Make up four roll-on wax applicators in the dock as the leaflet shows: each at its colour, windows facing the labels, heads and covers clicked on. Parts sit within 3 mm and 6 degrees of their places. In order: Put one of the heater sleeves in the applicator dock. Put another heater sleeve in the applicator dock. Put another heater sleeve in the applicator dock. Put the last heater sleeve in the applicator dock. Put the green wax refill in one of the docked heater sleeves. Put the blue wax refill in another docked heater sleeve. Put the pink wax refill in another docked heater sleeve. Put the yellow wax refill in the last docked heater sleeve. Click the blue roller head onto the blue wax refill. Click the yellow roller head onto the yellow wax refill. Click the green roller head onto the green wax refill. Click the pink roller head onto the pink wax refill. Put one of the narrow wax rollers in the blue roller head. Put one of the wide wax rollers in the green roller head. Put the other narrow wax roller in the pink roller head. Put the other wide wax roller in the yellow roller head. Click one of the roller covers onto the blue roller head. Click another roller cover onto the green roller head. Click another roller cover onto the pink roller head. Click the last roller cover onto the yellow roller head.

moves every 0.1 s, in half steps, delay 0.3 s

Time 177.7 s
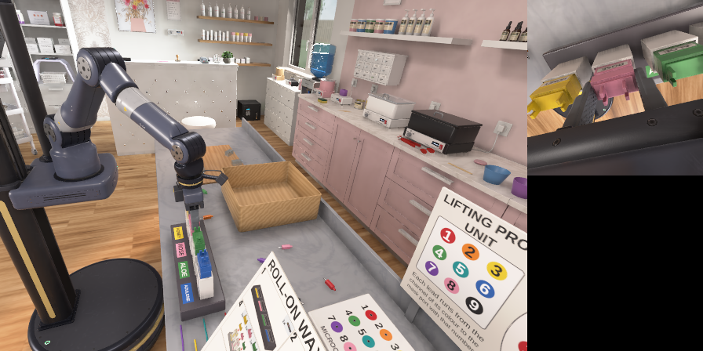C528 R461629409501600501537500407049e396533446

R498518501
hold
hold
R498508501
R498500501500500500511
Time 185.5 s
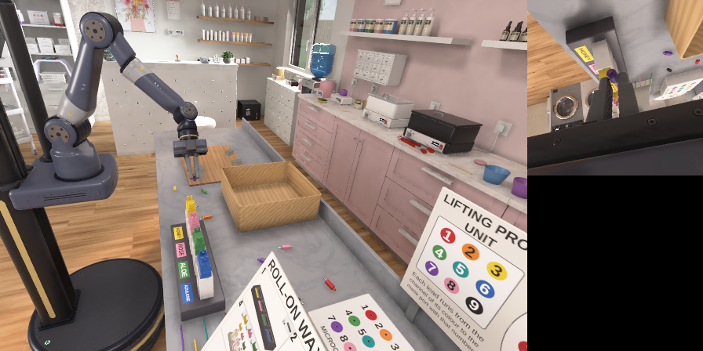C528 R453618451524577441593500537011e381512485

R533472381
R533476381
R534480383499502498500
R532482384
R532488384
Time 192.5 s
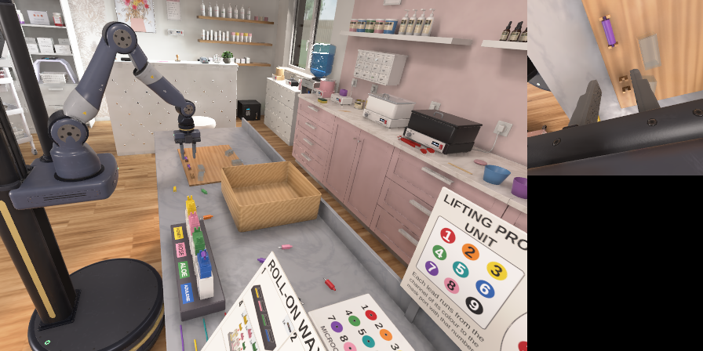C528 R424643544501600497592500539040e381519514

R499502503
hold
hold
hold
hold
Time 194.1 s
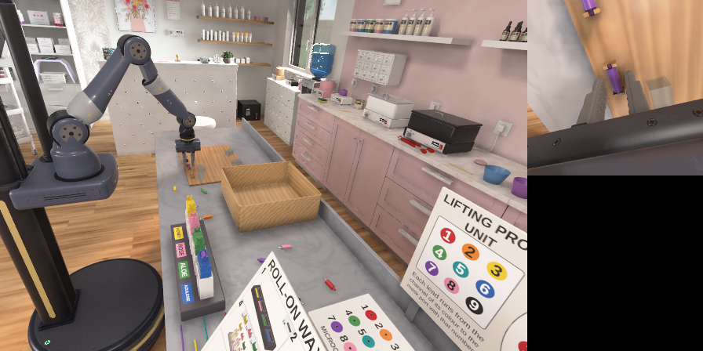C528 R422657552500600500592501539026e387528522

R499498498502500499474
hold
hold
R499498498
hold
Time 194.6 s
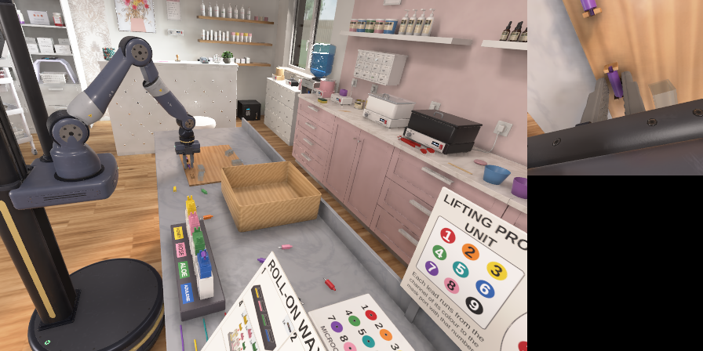C528 R421659552500600500592500539015e388529523

hold
R500482496
R502464490
R510450462
R520446428
R526446403
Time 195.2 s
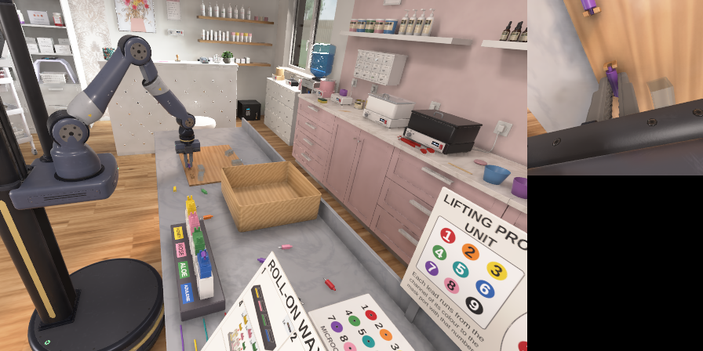C528 R422656551500600500592500539011e387528523

R528452393
R531456389
R531460387
R533462386497502499500
R532464384
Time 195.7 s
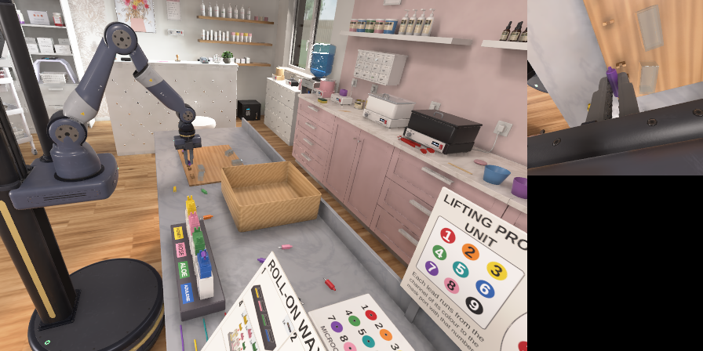C528 R428643529500600501592500539011e383518507

R532466384
R532466384
R532466384
R532466384500502500500
R533468386
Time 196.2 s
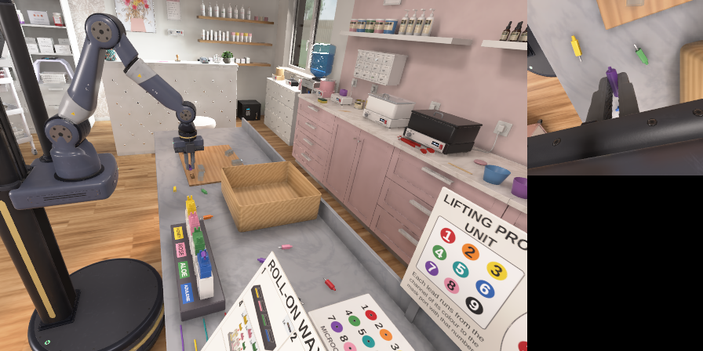C528 R437633498500600501592500539011e381513490

R532470384
R532470384
R533470386497502499500
R534472383
R532472384
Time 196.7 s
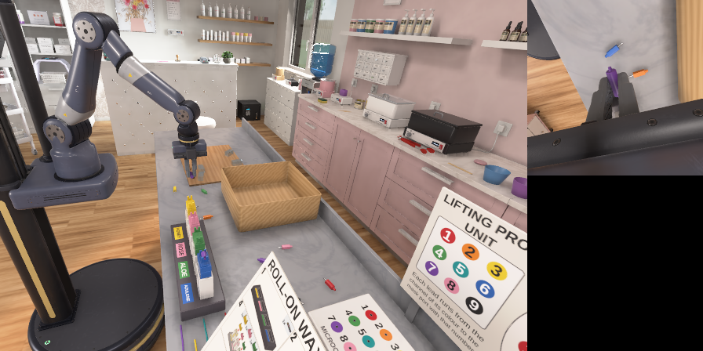C528 R446624467500600501593500538011e381513476

R531474387
R532476384500502500500
R532478384
R531480385
R532482384
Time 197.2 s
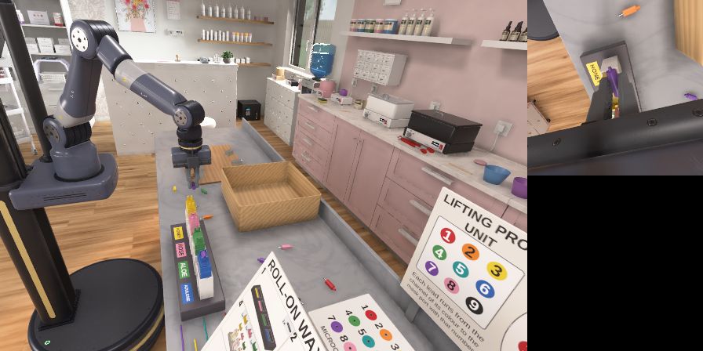C528 R456616435500600501593500537011e386518463

R532488384
R531500387
R528514393497502499500
R519530426
R510536466
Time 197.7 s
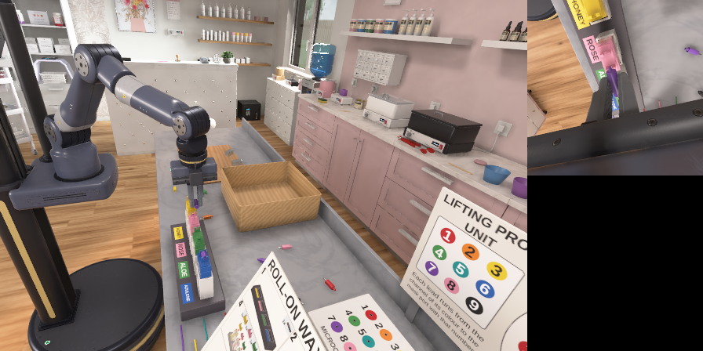C528 R465612403500600501593500536011e395531447

R504524489
R500506500
hold
hold
hold
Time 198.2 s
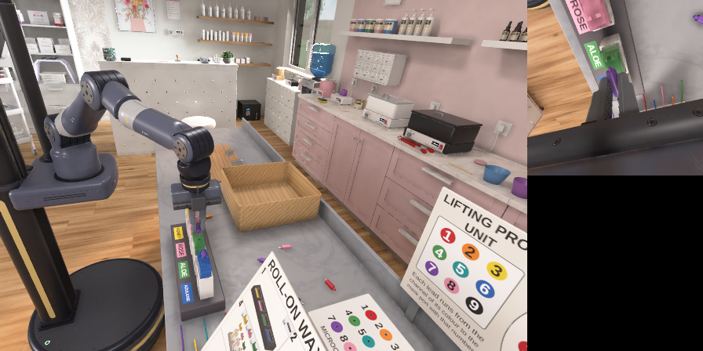C528 R469619389500600500594500535011e401546436

hold
R497498504
R498498505
hold
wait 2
R496512502504500500500
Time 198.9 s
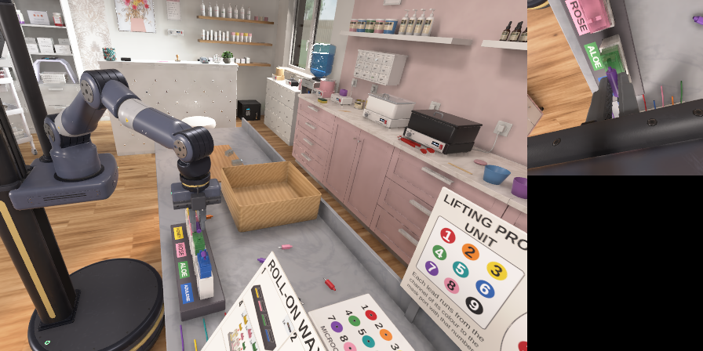C528 R469619390500600500594500535011e401545437

R495526504507500501500
R497530504505500502500
R498520501
R498510501
hold
hold
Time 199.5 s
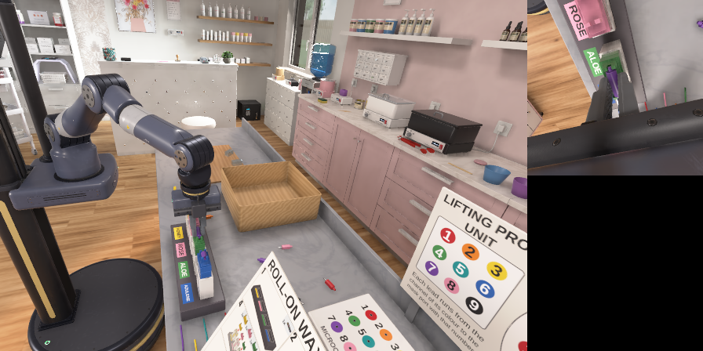C528 R469624390499600504594500535011e402548436

R498502501500500500513
hold
hold
hold
R497492504
